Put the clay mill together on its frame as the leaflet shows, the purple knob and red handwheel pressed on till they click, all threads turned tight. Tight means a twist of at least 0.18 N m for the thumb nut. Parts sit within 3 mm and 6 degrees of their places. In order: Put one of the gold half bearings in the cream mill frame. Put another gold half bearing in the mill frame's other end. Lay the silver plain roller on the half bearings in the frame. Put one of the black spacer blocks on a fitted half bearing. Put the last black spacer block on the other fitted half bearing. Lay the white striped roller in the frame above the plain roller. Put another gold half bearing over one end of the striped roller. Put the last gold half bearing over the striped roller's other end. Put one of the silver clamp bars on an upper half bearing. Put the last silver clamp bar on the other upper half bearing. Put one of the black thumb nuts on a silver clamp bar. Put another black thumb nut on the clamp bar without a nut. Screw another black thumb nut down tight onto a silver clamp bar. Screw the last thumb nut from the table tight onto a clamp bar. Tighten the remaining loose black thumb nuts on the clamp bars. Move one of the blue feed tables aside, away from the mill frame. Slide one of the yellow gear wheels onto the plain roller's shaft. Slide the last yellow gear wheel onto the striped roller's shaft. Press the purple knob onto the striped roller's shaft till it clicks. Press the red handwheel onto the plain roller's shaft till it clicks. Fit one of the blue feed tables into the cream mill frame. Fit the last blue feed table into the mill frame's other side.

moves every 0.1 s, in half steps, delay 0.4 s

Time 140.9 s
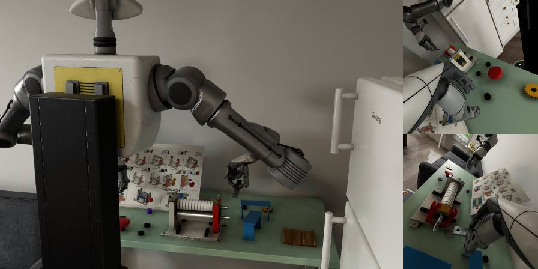C512 R536632628500600501411500546005t517536622i518565624m507549568r489546560e564583534 L412640649501600500410500544039t514477634i525421635m507421635r489456572e312577625

Rt501511496
Rt501511496
Rt501511496
Rt501511496
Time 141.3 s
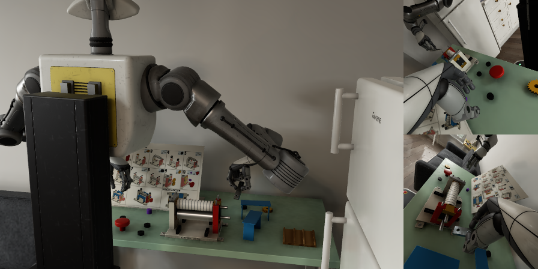C512 R537632624500600501413499549005t517536622i518565624m507549568r489546560e560583527 L414640650500600500412500548039t514477634i525421635m507421635r489456572e314577633

Rt501511496
Rt501511496
Rt501511496
Rt501511496
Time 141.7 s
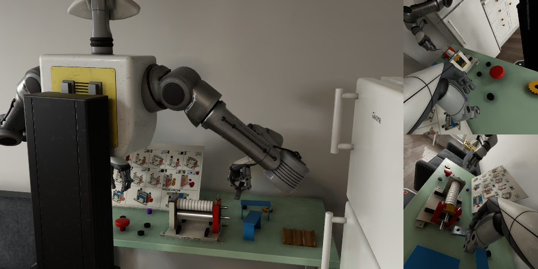C512 R537632624500600501413499549005t517536622i518565624m507549568r489546560e560583527 L414640650500600500412500548039t514477634i525421635m507421635r489456572e314577633

R488498493500496500500t501511496 L501510494500504500500
R472496489500488500500t501511496 L505526487498508499500
R457496483500482500500t501511496 L510542478499512497500
R447494481500478500500t501511496 L512554473499516497500
R440494477500474500500t501511496 L513562471499520497500
